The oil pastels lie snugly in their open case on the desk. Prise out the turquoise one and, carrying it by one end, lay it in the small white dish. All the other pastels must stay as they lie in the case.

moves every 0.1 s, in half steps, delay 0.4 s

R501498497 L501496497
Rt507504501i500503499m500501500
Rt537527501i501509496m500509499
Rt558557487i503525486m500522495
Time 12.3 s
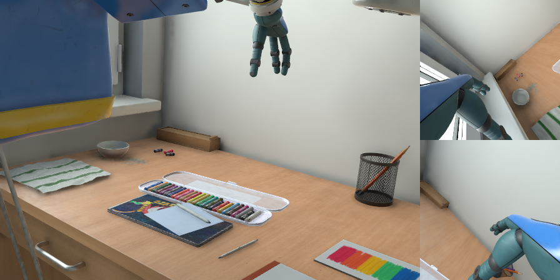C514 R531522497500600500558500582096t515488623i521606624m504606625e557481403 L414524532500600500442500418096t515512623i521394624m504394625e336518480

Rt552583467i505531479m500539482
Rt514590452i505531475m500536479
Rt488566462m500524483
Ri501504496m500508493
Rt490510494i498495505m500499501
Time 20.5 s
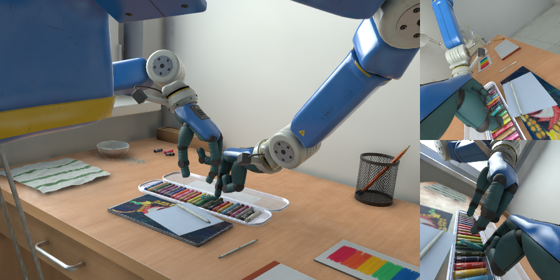C514 R509585474462591516465470589000t521544580i517547624m506544574e559487397 L498573466496600493414500551024t515480624i516426625m506456574e400538488

Ri499503501
hold
Ri499504501
L500500500t500494500i500504500
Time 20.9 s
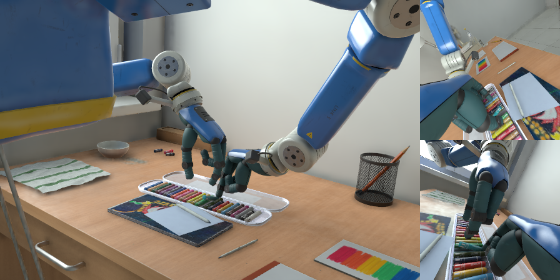C514 R510585474455588512467471590000t521544580i518546624m506544574e557485402 L499573465496600493416500554024t515480624i516426625m506456574e402537488

Ri499504501 L507510495
L513522490
L512532488t500495500i500504500
Ri499505502 L510536492t500496500
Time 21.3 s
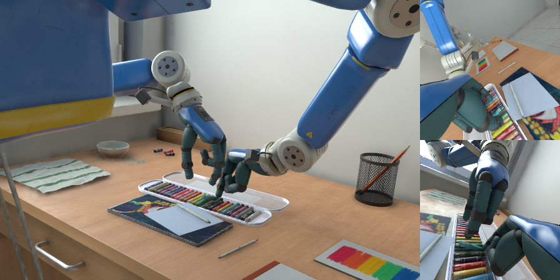C514 R510585474455588512467471590000t521544580i517547624m506544574e557485402 L499573465496600493416500554024t515480624i516426625m506456574e401537488

L505530496t499496500i499504500
L501520497t499496500i499504500
L499512498t500496500i500504500
Lt500496500i500504500
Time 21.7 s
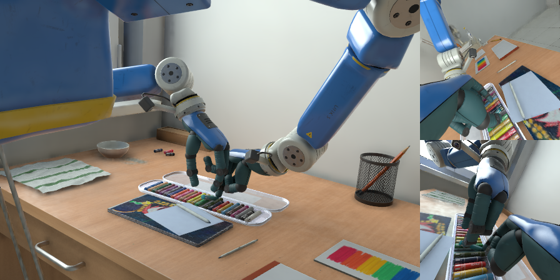C514 R510585474455588512467471590000t521544580i517547624m506544574e557485402 L501577464496600493416500554016t515474624i516430625m506457574e403538487

Lt500496500i500505500
Lt500496500
Lt500496500i500505500
Lt500496500i501505500
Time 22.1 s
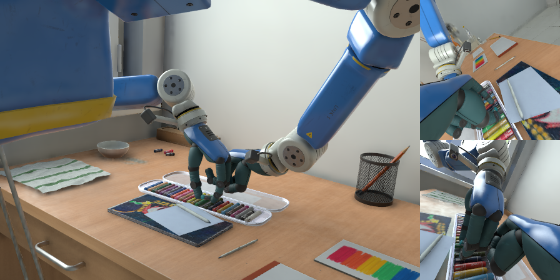C514 R510585474455588512467471590000t521544580i517550625m506544574e557485402 L502582463496600493416500554009t515470624i515435625m506457574e404539485

Ri499501500 L498500501t500495500i501505500
Lt500497500i501505500
Lt500497499i500503499
Ri499500500 Lt501494497i501507497m500500498
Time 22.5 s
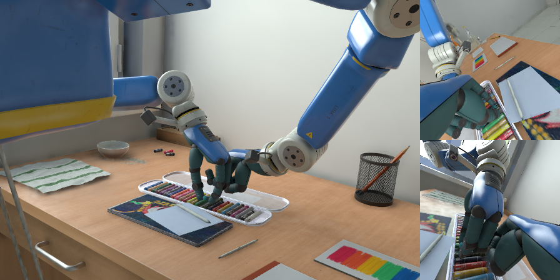C514 R510585474455588512467471590000t521544580i517550625m506544574e557485402 L502583463496600494416500554002t515465624i515440625m506457574e404539485

R498498501 Lt501489496i502510496m500500497
R500492500
R504484500501500497500i500499500 L497496499i501509497m500500497
R512472497502500495500i500498500 L497488499m500500497
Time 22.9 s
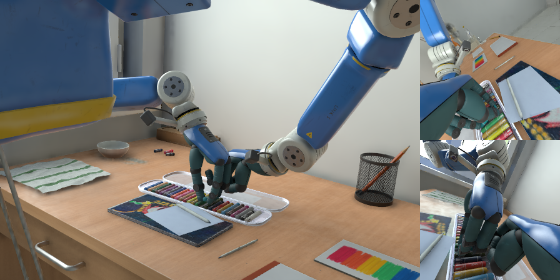C514 R510585474455588512467471590000t521544580i517549625m506544574e557485402 L502583463496600493416500554000t515464625i516443626m506457574e404540485

R520460492505500491500i500499500 L497478497m500500497
R533452480507500486500 L495466498m500500497
R543446469509500481500 L492456501502498499500e498496505
R548446460512500478500 L486444512502492499500m500500497
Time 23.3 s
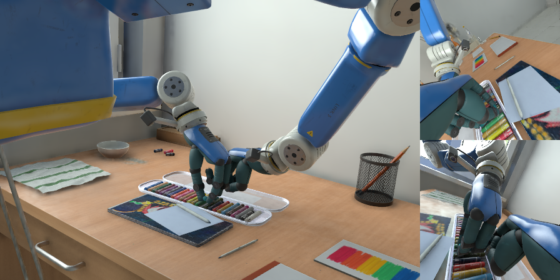C514 R510584474455589512467471590000t521544580i517549625m506544574e558484401 L502583463496600493416500554000t516462624i517443625m506456571e404540485

R549450456512500478500i500499500 L478438524500486500500
R545458457510500478500 L462450544503476501500
R538464462509500481500 L449470560503466501500m500500497
R529472471506500484500 L441486570503462501500
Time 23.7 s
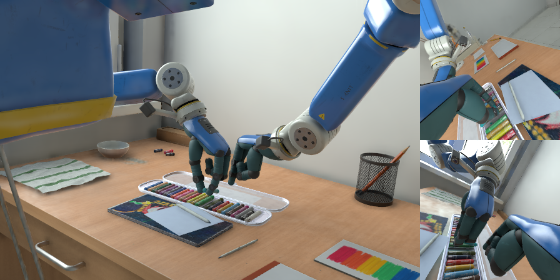C514 R517576471463592516465470589000t521544580i517549625m506544574e561476393 L502577463496600494416500554000t515462624i516443625m506456568e403539486

R519480479504498490500 L439492573503460501500
R509488490502498495500 L441496570504462500500m500499498
R505494496501500497500 L441498570504460500500
L441498570504462500500
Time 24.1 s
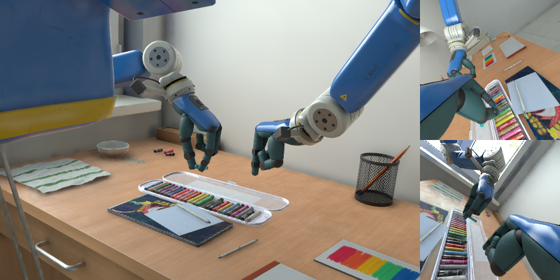C514 R527567463477594523460469586000t521544580i517548625m506544574e563469379 L495568471497600495409499540000t515462624i516443625m506456565e396537489

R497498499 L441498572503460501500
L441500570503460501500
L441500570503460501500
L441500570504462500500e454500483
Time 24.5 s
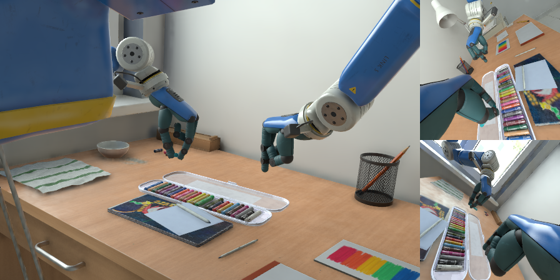C514 R530565460482595526458469585000t521544580i517548625m506544574e562467374 L484567485498600496401498514000t515462624i516443625m506455563e381537489

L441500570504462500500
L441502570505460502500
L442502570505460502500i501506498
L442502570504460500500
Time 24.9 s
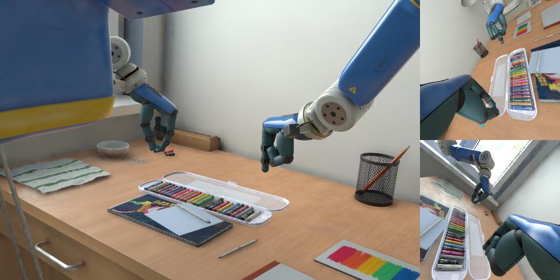C514 R530565460482595525458469586000t521544580i517548625m506544574e562467374 L472568499498600497401498487000t515462624i516443625m506455562e370536487

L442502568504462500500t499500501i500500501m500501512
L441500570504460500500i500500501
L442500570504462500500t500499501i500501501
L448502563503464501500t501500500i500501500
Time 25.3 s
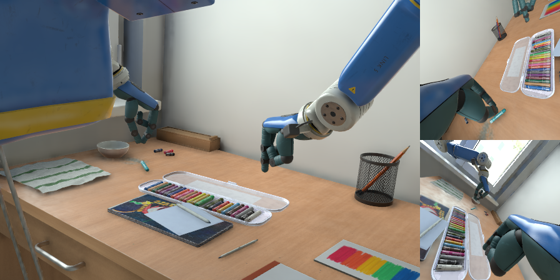C514 R530565460482595525458469586000t521544580i517548625m506544574e562467374 L461568514498600500408498461000t516458623i517447624m506455562e361536483

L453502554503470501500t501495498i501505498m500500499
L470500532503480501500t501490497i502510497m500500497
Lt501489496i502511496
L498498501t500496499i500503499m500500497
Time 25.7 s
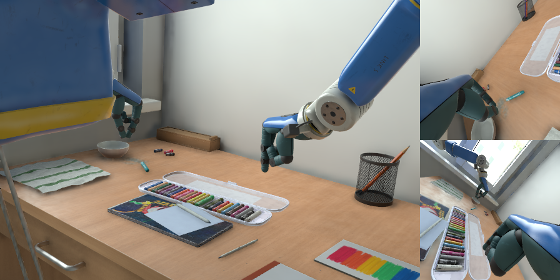C514 R530565460482595525458469586000t521544580i517548625m506544574e562467374 L450569528498600502422499438000t515459624i516446626m506456573e356535480

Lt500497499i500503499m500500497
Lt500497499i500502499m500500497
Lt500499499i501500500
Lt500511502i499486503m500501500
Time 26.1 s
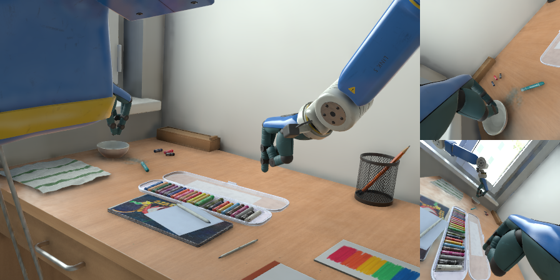C514 R530565461482595525458469586000t521544580i517548625m506544574e562467374 L443570536497600502432500427000t516458624i517448625m506456571e355535480

Lt500525503i498470503m500500503
Lt500540502i498456499m500500505
Lt501541499i500460495m500500502
Lt500530497i500474495m500500502
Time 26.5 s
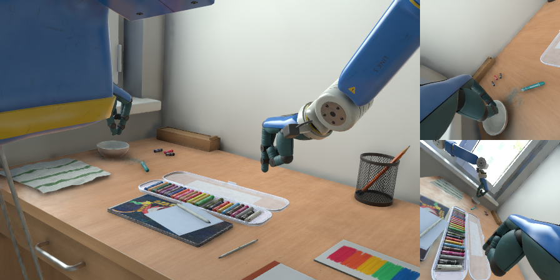C514 R530565461482595525458469586000t521544580i517548625m506544574e562467374 L443570536497600503432500427000t515459624i517446626m506456568e355535480

Lt500519496m500500502
hold
hold
L500498496500502500500t500488501i500512502
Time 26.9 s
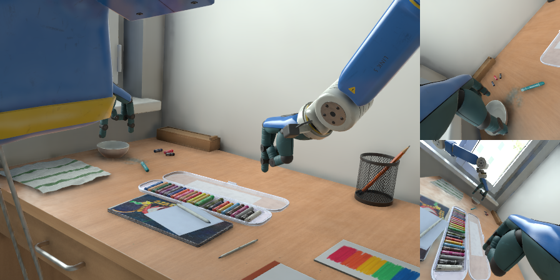C514 R530565460482595525458469586000t521544580i517548625m506544574e562467374 L443570536497600503432500427055t516499626i515401626m507456572e355535480

L502500490500506500500t500489501
L507504486499510498500t500487501i500512501
L510506483499514498500t500491496i500511492
L512506482499516498500t500489490i500511489
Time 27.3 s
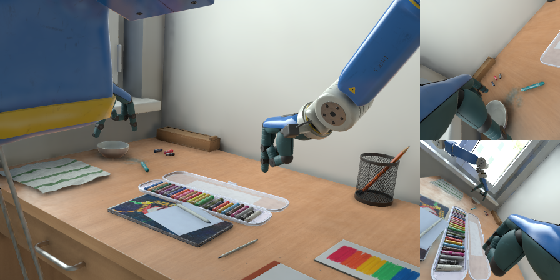C514 R530565460482595525458469586000t521544580i517548625m506544574e562467374 L443570536497600503432500427068t515510624i515397624m506456574e355535480

L512506482499516498500t500487483i501512483
L512506482499516498500i501510488
L512506482498516501500t501489490i502510493
L513506479498518501500t501489496i501510498
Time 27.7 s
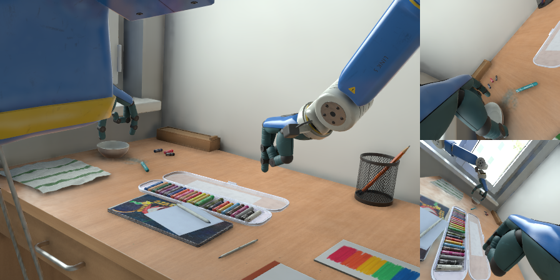C514 R530565460482595525458469586000t521544580i517548625m506544574e562467374 L445571533497600502426500432046t515495623i515413622m506456574e355535479

L514506481499518498500t501490498i500505499
L513508479499518498500t501491500i500505500
L511508480499516498500t500498500i500501500
L512506482499516498500t500502499i501505498m500500499
